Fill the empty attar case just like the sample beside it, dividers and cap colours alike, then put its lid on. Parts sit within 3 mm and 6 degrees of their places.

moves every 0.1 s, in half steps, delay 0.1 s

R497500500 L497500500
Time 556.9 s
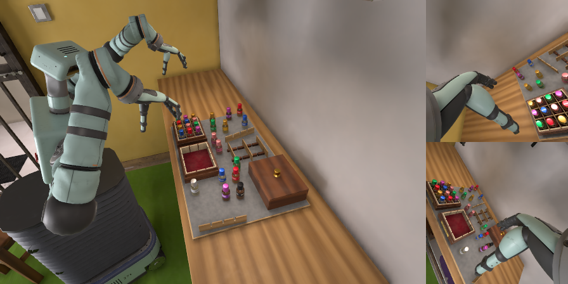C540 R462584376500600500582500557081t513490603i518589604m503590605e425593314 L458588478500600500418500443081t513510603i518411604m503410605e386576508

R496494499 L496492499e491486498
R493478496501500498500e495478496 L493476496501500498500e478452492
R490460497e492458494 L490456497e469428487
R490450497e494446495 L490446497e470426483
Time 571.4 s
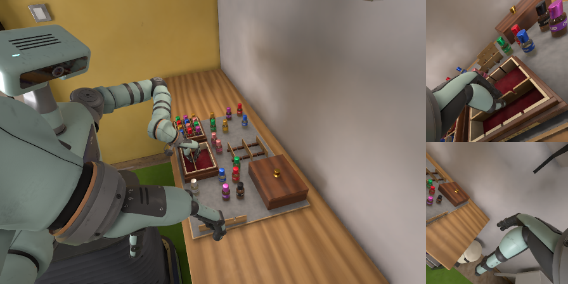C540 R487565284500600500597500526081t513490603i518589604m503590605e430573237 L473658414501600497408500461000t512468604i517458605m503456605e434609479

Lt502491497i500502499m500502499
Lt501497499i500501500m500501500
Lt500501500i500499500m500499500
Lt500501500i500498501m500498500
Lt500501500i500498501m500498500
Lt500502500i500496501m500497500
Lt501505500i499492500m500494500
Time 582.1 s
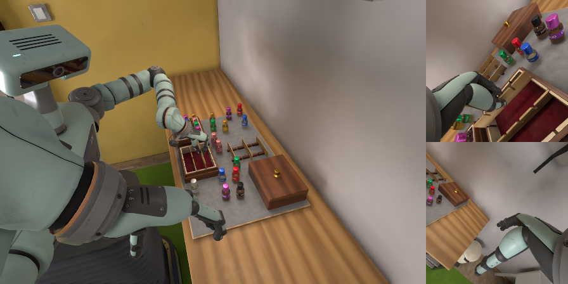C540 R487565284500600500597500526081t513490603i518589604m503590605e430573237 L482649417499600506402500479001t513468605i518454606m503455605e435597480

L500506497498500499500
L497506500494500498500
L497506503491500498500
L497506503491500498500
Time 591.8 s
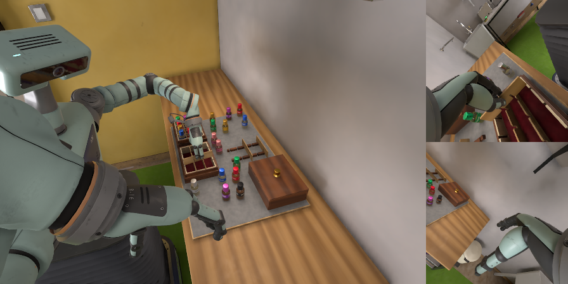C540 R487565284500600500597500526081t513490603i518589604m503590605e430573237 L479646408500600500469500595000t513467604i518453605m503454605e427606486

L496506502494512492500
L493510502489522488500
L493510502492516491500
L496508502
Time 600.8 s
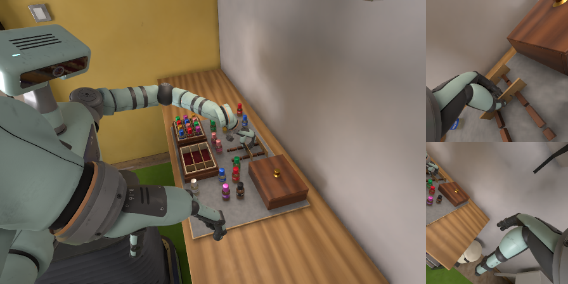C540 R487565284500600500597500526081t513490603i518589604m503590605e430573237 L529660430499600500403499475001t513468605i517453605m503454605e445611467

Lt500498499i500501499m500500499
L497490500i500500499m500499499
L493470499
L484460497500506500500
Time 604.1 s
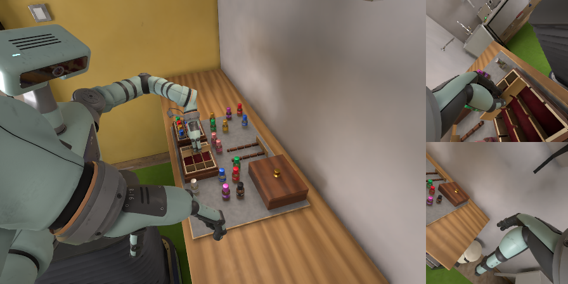C540 R487565284500600500597500526081t513490603i518589604m503590605e430573237 L476646417500600500469500595001t513467604i518454605m503454605e419607490

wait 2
L496506499496508492500
L491512498493516486500
L493512499495512491500
L497508500
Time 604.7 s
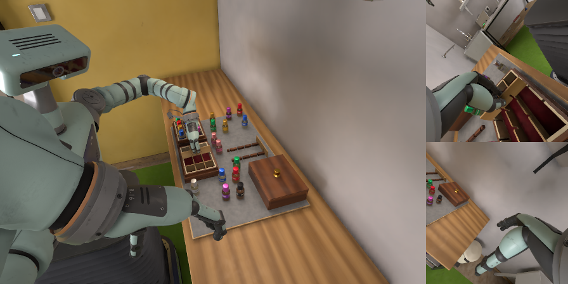C540 R487565284500600500597500526081t513490603i518589604m503590605e430573237 L476647417506600497476505597001t513467604i518454605m503454605e417609490

L497510500500500497500
L496512499501500496500
L500510500501500496500
L502506501
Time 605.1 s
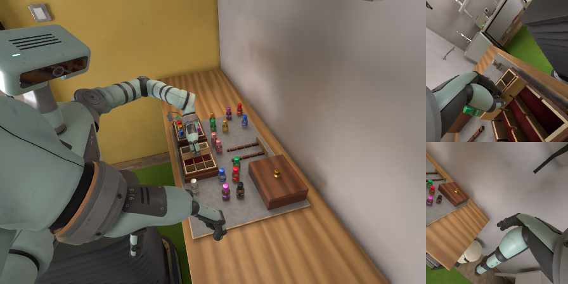C540 R487565284500600500597500526081t513490603i518589604m503590605e430573237 L476649417509600497477505597001t513467604i518454605m503454605e416611491

L502506501499500504500
L503506500498500509500
L500506500500500503500
L497504500501500496500
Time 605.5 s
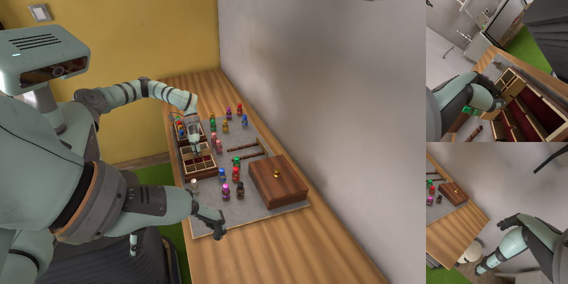C540 R487565284500600500597500526081t513490603i518589604m503590605e430573237 L476650417505600496477505597001t513467604i518454605m503454605e417612490

L494504500
L496504499500500500500
L497504500499500504500
L500506500498500506500
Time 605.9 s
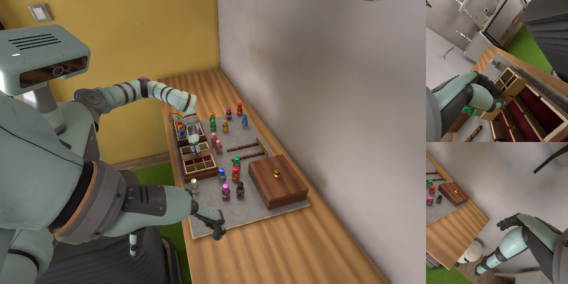C540 R487565284500600500597500526081t513490603i518589604m503590605e430573237 L476651417507600496477505597001t513467604i518454605m503454605e416612490

L500504500499500504500
hold
hold
hold
hold
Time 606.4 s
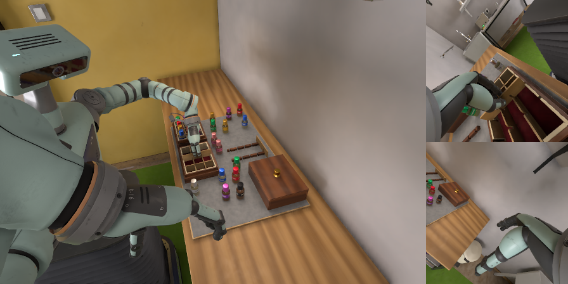C540 R487565284500600500597500526081t513490603i518589604m503590605e430573237 L476652417504600495477505597001t513467604i518454605m503454605e417612490

L499508502t501495499i500504499m500502499
L499512502497500500500t501491497i499506498m500504498
L497514500t501490496i499507497
L497516500
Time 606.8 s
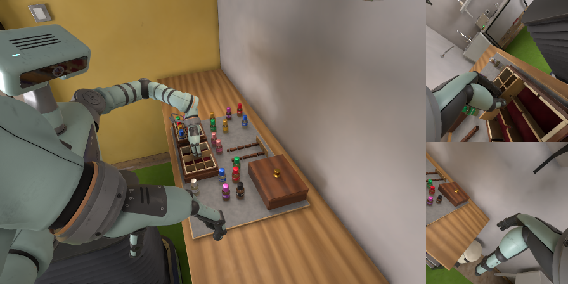C540 R487565284500600500597500526081t513490603i518589604m503590605e430573237 L476653417504600494477506597000t513466604i517454605m503454605e416613490

L498520499t501491497
L498520499
L499518502
L499512502
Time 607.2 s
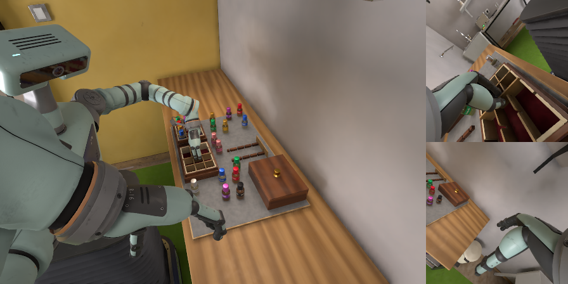C540 R487565284500600500597500526081t513490603i518589604m503590605e430573237 L476657417504600494477507597000t513466604i517455605m503454605e416616489

L497506500
hold
hold
hold
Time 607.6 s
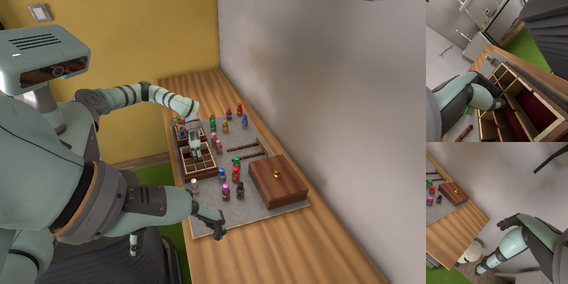C540 R487565284500600500597500526081t513490603i518589604m503590605e430573237 L476658417504600494477507597000t513466604i517455605m503454605e416616489

L500502500t501495498i500503499m500502499
Lt499500500i500501500m500501500
Lt500501500i500499500m500499500
Lt500502500i500498500m500498500
L497502500t500502500i500498500m500497500
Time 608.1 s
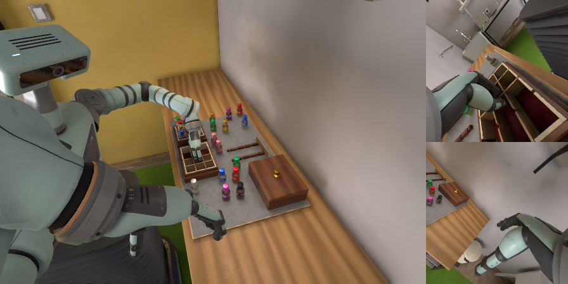C540 R487565284500600500597500526081t513490603i518589604m503590605e430573237 L476658417504600494477506597001t513468604i517454605m503454605e416616489

Lt500503500i500497500m500497500
Lt500505500i500495500m500495500
Lt500505500
hold
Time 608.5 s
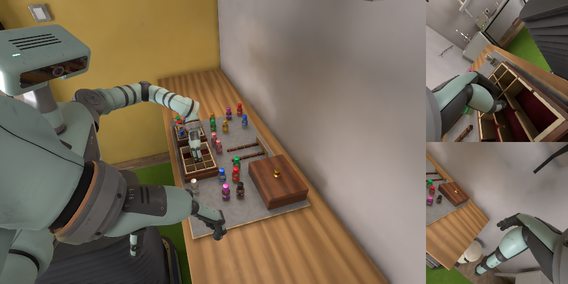C540 R487565284500600500597500526081t513490603i518589604m503590605e430573237 L476658417504600494477506597010t513471604i517449605m503449605e416616489

hold
L500486500i501499500
L500462500
L510452503500494500500m501499500
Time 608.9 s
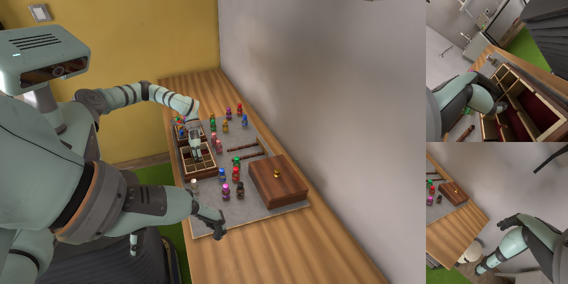C540 R487565284500600500597500526081t513490603i518589604m503590605e430573237 L476656417504600494477506597014t512474604i518447605m503448605e416616489

L528456508500484500500
L542468512502476501500
L549480513502468501500
L552486513500464500500
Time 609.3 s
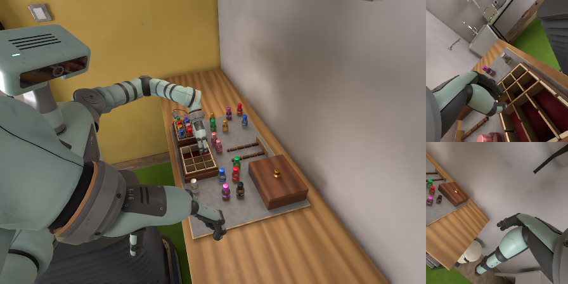C540 R487565284500600500597500526081t513490603i518589604m503590605e430573237 L483647419503600496463505593014t513474604i518447605m504447605e419610489

L552492513500462500500
L552496513500462500500
L552498513500462500500
L554500514502462501500
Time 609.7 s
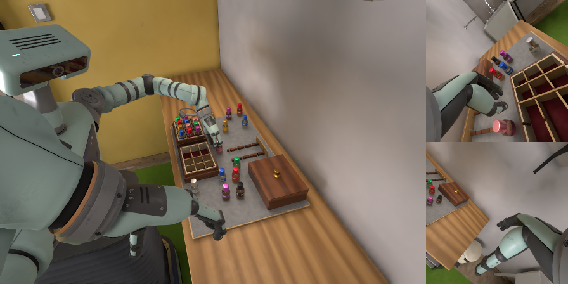C540 R487565284500600500597500526081t513490603i518589604m503590605e430573237 L495645422504600496438505579014t513474604i518447605m504447605e423608488

L554502514502464501500
L554502514500462500500
L551504514500462500500
L551504514502462501500
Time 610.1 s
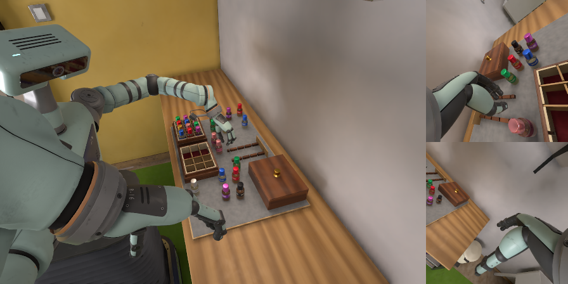C540 R487565284500600500597500526081t513490603i518589604m503590605e430573237 L508645425503600497419504558014t513474604i518447605m504447605e429607484

L554504514502462501500
L554506514503462500500
L552506513501462498500
L552506513500462500500
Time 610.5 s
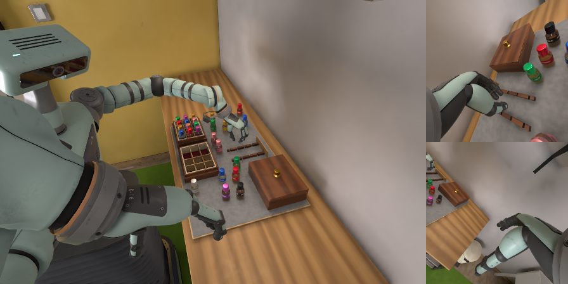C540 R487565284500600500597500526081t513490603i518589604m503590605e430573237 L520646428502600499406502533014t513474604i518447605m504447605e435606479

L552506513502462501500
L552508513502462501500
L552512513502464501500
L552512515503464500500
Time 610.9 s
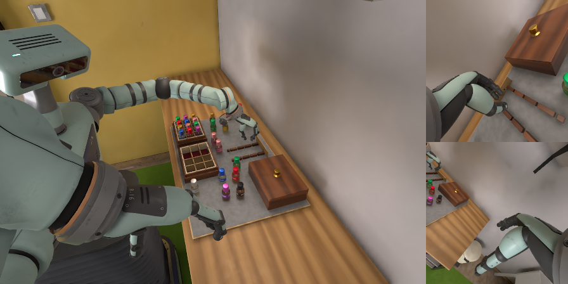C540 R487565284500600500597500526081t513490603i518589604m503590605e430573237 L532647431500600499400500505015t513474604i518447605m504447605e443605471

L551514514503462500500
L548522511502466501500
L542530509500474500500
L528528508501484498500
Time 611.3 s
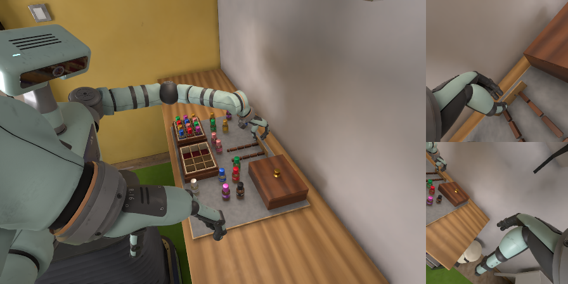C540 R487565284500600500597500526081t513490603i518589604m503590605e430573237 L543651434499600499402499479015t513474604i518447605m504447605e451605460

L510514503
hold
hold
hold
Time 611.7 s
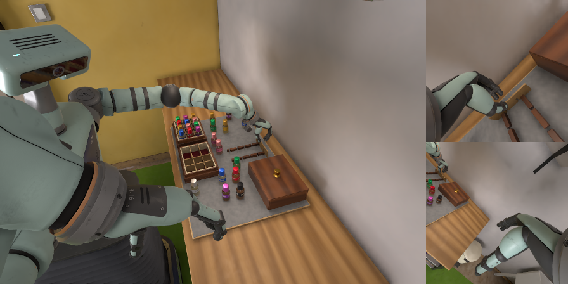C540 R487565284500600500597500526081t513490603i518589604m503590605e430573237 L546653434500600500403500474015t513474604i518447605m504447605e453607455

hold
L499516502
L497530503
L496532502
L497528500
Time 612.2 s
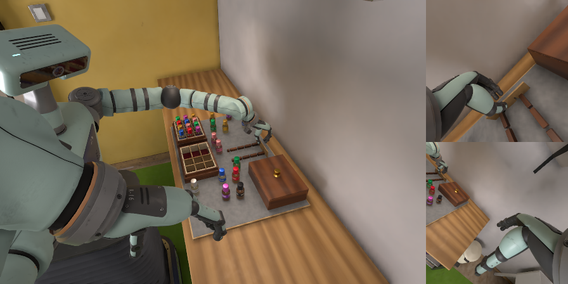C540 R487565284500600500597500526081t513490603i518589604m503590605e430573237 L546656435500600500403500474015t513474604i518447605m504447605e453608454

L498516499
hold
hold
Lt500498500i500502500m500502500
Lt500496500i500504500m500504500
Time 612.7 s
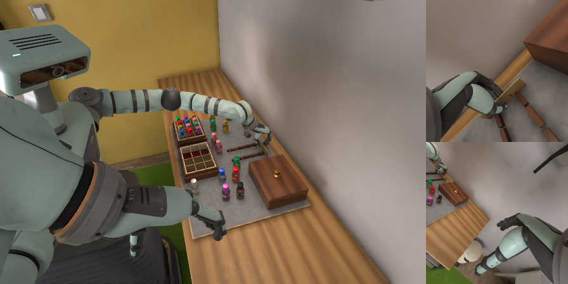C540 R487565284500600500597500526081t513490603i518589604m503590605e430573237 L546660435500600500403500474014t513474604i518447605m504447605e453610454

Lt500496500
Lt500496500i500504500m500504500
Lt500496500i500504500m500504500
Lt500496500i500504500m500504500
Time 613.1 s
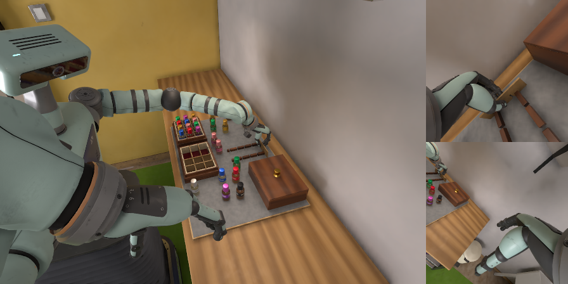C540 R487565284500600500597500526081t513490603i518589604m503590605e430573237 L546660435500600500403500474005t513469604i518452605m504451605e453610454

Lt500496500i500504500m500504500
Li500505500m500504500
Lt500498499i499501499m500500499
Lm500499499
